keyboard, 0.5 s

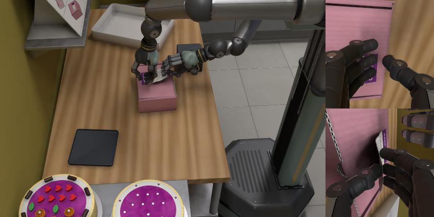R -1 1065 1223, -90 41 -11, -41 -91 -4, 0, tips 0 -5 142, 23 9 147, 0 10 144, -23 9 147. L -94 1038 1158, -17 98 -3, -98 -18 -10, 6, tips 0 13 145, 23 -12 147, 0 -11 147, -23 -11 146. Base. Camera 1992, -1 73 69, 100 2 0

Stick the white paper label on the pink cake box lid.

L> a8 f26 w56 j1
